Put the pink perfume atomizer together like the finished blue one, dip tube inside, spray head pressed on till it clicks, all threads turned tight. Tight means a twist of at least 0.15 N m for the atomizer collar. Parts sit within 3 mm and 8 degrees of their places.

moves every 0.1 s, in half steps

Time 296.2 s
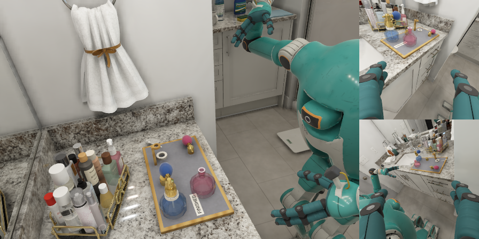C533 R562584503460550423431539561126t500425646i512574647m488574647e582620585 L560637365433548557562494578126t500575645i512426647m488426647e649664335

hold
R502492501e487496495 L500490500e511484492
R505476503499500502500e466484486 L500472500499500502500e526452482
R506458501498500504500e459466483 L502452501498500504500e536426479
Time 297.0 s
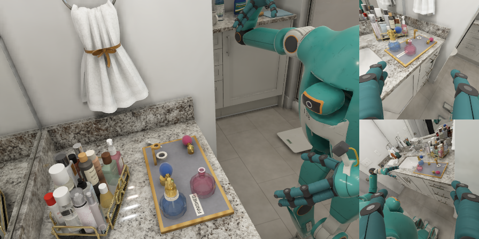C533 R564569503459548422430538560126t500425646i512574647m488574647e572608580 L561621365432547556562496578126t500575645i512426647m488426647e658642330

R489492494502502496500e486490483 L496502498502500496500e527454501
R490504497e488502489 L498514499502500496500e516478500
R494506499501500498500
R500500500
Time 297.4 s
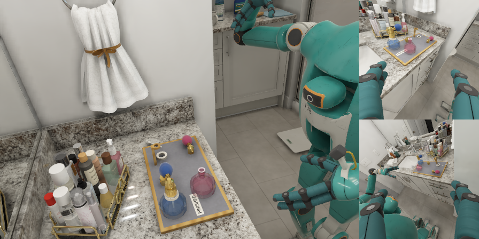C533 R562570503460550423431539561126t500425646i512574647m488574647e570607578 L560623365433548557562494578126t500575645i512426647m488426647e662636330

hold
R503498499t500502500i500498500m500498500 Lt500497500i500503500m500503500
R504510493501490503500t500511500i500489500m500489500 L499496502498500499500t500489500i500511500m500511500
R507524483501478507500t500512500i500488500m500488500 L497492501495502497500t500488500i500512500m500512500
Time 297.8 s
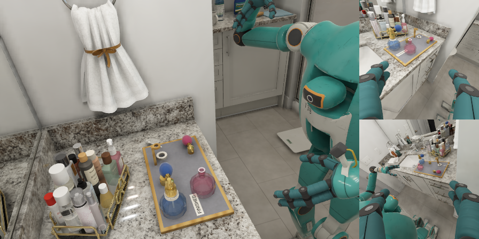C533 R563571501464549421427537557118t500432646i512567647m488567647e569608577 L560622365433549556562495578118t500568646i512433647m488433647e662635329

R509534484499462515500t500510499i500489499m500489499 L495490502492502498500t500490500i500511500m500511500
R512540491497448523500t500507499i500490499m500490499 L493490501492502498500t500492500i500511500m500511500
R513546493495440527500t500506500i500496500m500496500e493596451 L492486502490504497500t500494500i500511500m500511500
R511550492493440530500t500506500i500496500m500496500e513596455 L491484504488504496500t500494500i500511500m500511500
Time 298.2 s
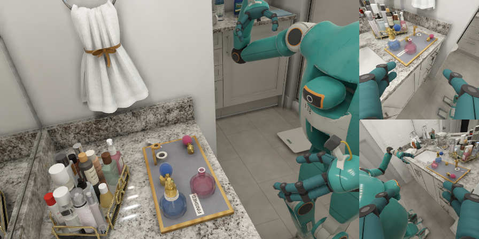C533 R566581499488542410406524523098t500442646i512556647m488556647e566626568 L559620366436554554564498577094t500558646i512447647m488447647e658631327

R508564486488442530500t500504502i500492501m500492501e535602456 L491482504486504497500t500494500i500511500m500511500
R505580478484444530500t500497500i500498500m500498500e557606454 L491480504484506496500t500493500i500511500m500511500
R503596465484452525500t500501500i500498500m500498500e581598464 L488480505483508493500t500492500i500511500m500511500
R500604454486464522500t500519500i500487500m500487500e597576480 L486476504481508494500t500492500i500512500m500512500
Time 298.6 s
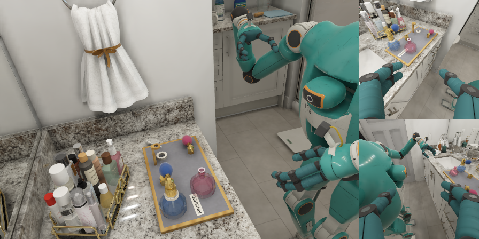C533 R567599493516532407401504485092t500443646i512552647m488552647e578648559 L556616367441563550568505573073t500550646i512460647m488460647e651623323

R495606445489476517500t500502500i500499500m500499500e590562476 L486476504481508494500t500491500i500511500m500511500
R494602440492484511500t500498499i500504500m500504500e575550475 L487478507481508492500t500491500i500505500m500505500
R493598433496492507500e561544463 L485478506481510492500t500491500i500504500m500504500
R492594427500496504500e549544447 L485476506481510492500t500489500
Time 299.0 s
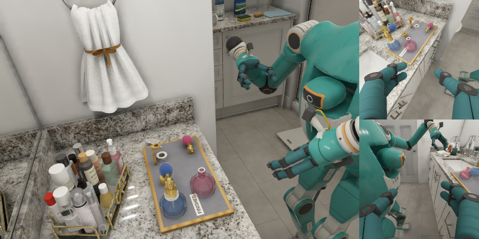C533 R566622479524528407404497474090t500446646i512553647m488553647e595661552 L554612368448573544573512567055t500539646i512468647m488468647e642614321

R494586419e540540440 L487476507481510492500t500493498i500509498m500509498
R497580412502502501500e537536440 L488480505483510493500t500498500i500501500m500501500
R502566403503506499500 L488482505485508494500t500498500i500499500m500499500
R508548393505508498500 L488482505487508495500
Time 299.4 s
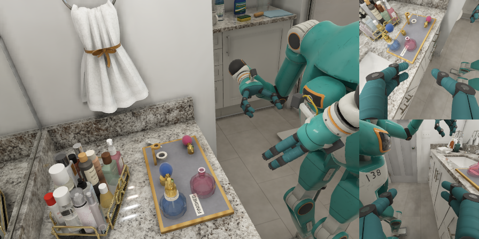C533 R566637461524528407403497474091t500445645i512554647m488554647e604669538 L551608368454580539578515561047t500534646i512471647m488471647e633606321

R513528387505508498500 L491482504489508494500
R519512385504510497500e500518425 L492488502489506494500
R522502387504508497500e496516418 L495490502491504495500
R523498394503506499500e494510424 L496492503493504496500
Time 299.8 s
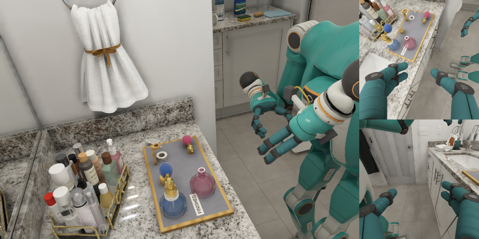C533 R571641433520530407402500479091t500445645i512554647m488554647e604673522 L550605369460585534582517555046t500532646i512469647m488469647e626601323

R518502416e496504444 L496492503495504497500
R510508444e500502466 L495494502
R501508473e501500485
hold
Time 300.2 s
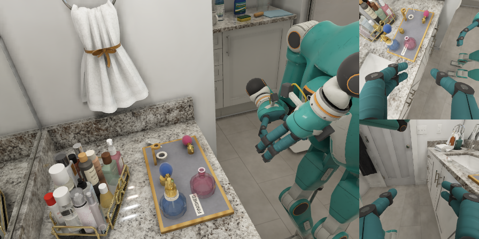C533 R573643423519531407402500480091t500445645i512554647m488554647e604674514 L549604369461586533583517554046t500532646i512469647m488469647e624599323

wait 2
R500500500
hold
R500500500 B501500494
B503500483
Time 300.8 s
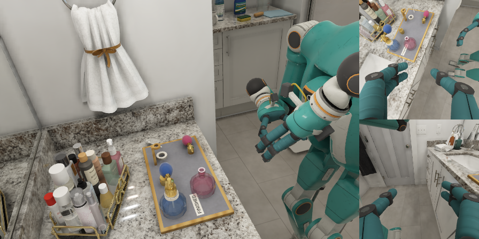C533 R573643423519531407402500480091t500445645i512554647m488554647e605673514 L549604369461586533583517554046t500532646i512469647m488469647e623599323

B506500468
B509500455
B511501444
B513501435
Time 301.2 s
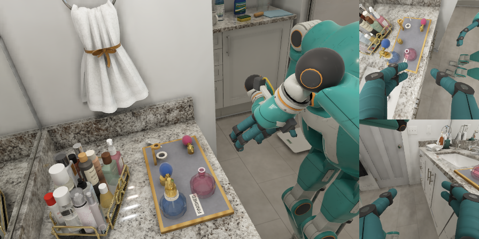C533 R567643429509531405400500491091t500445645i512554647m488554647e609673517 L537604379465586537588517545046t500532646i512469647m488469647e603599325

L500500500 B514500430
B514500427
B513500429
B513500433
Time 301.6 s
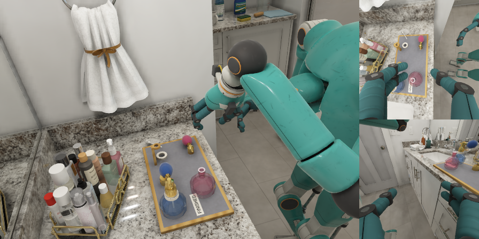C533 R556643445486531406401500515091t500445645i512554647m488554647e617673520 L515604403475586544596517522046t500532646i512469647m488469647e570599334

B512500440
B510500449
B507500461
L503498499499500502500 B504500475
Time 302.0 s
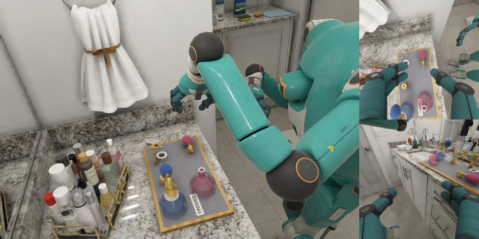C533 R551643457471531409405500530091t500445645i512554647m488554647e623673521 L504604422482586548598517507046t500532646i512469647m488469647e547599346

L503498499 B502500489
hold
hold
hold
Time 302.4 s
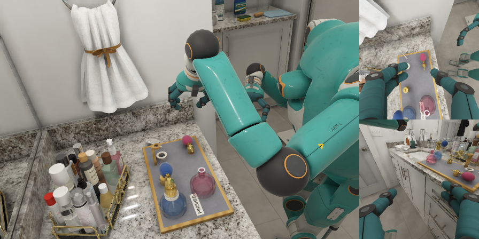C533 R551643459469531410405500532091t500445645i512554647m488554647e624673522 L503604425482586548598517505046t500532646i512469647m488469647e545599347

hold
L489516503497502501500
L476536507493504501500
L459560512487508500500
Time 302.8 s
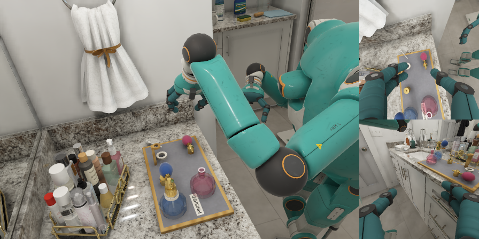C533 R551643459469531410405500532091t500445645i512554647m488554647e624673522 L501608425483587546598518503046t500532646i512469647m488469647e544600348

L449574518479514500500
L445582525473516499500
L443584533471518498500
L443580533470522497500
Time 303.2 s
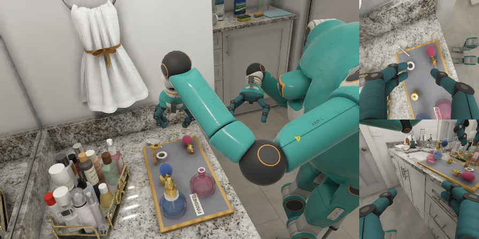C533 R551643459469531410405500532091t500445645i512554647m488554647e624673522 L489625430489594531598515488046t500532646i512469647m488469647e537603360

L445578527466524495500
L445576509463526493500
L448574495463528493500e475478575
L465558490473522495500e485482553
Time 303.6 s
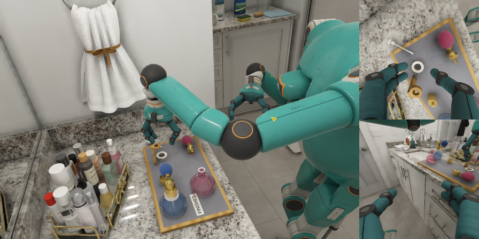C533 R551643459469531410405500532091t500445645i512554647m488554647e624673522 L477642432499600507594504466046t500532646i512469647m488469647e530600378

L481540492486512497500e493496530
L493524496494504499500
hold
hold
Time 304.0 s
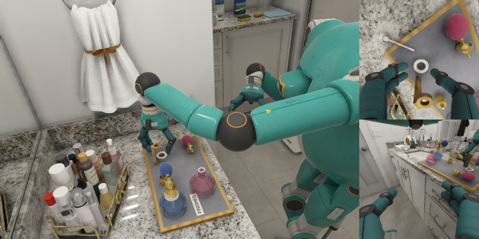C533 R551643459469531410405500532091t500445645i512554647m488554647e624673522 L475648431500600500592500461046t500532646i512469647m488469647e529600382

hold
L505512498500502500500
L510526499
L507532499
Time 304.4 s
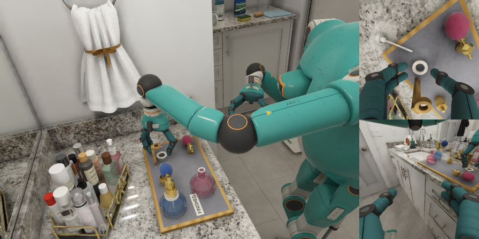C533 R551643459469531410405500532091t500445645i512554647m488554647e624673522 L476651431500600500592500460046t500532646i512469647m488469647e530601381

L502526501
L500516500
hold
L500506500
hold
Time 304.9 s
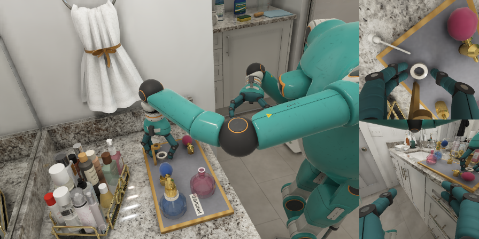C533 R551643459469531410405500532091t500445645i512554647m488554647e624673522 L476654431500600500592500460046t500532646i512469646m488469647e530603381

hold
L500504500
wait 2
Lt500491500i500508500m500508500
Lt500488500i500512500m500512500
Lt500487500i500512500m500512500
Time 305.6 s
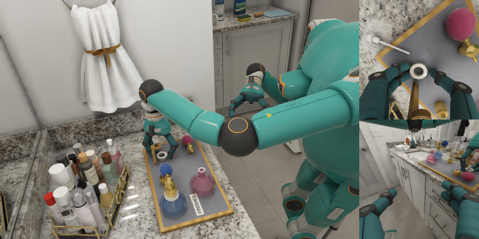C533 R551643459469531410405500532091t500445645i512554647m488554647e624673522 L477654431501600500592499460038t500530646i512474647m488475647e530603381

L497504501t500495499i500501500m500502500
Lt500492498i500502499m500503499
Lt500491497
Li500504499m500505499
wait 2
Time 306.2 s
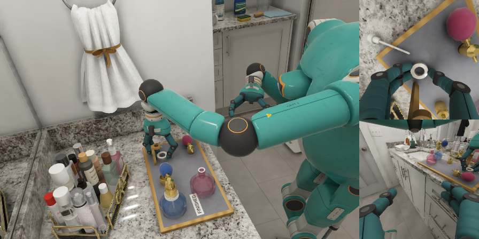C533 R551643459469531410405500532091t500445645i512554647m488554647e624673522 L476654431501600500592499460030t500526646i512478646m488479647e530603381

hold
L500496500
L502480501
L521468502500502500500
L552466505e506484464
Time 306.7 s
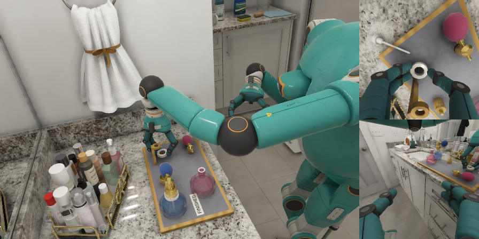C533 R551643459469531410405500532091t500445645i512554647m488554647e624673522 L478650431500600500591500459030t500525646i512478646m488478647e530601379

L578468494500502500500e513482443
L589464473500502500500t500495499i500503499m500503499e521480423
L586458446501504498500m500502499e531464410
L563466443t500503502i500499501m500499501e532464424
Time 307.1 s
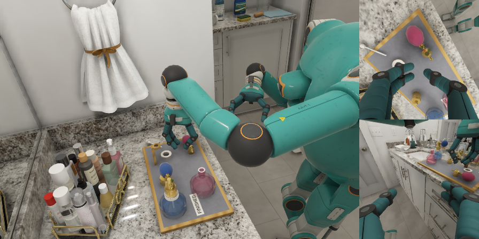C533 R551643459469531410405500532091t500445645i512554647m488554647e624674522 L496642426500600500590500457017t500517644i512482645m488483645e535596363

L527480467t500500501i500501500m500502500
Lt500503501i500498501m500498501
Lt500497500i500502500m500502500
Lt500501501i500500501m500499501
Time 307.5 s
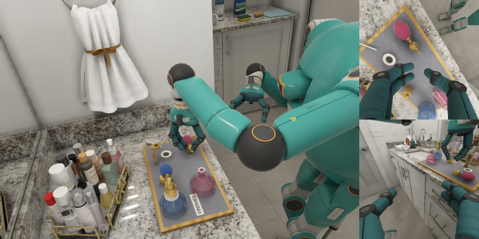C533 R551643459469531410405500532091t500445645i512554647m488554647e624673522 L500640422501600500590499457020t500519645i512482646m488483646e537594359

L500498500
L495502504500498500500t500508500i500494500m500492500
L480506516500494500500t500514500i500487500m500486500
L460510533500490500500t500512500
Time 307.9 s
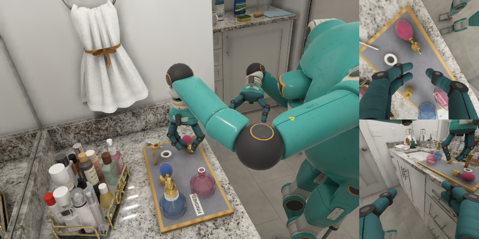C533 R551643459469531410405500532091t500445645i512554647m488554647e624673522 L498640423501600500591499459031t500525645i512477646m488477647e536594361

L442508553500484500500
L435506565500482500500
L438504560500482500500
L450504539500482500500
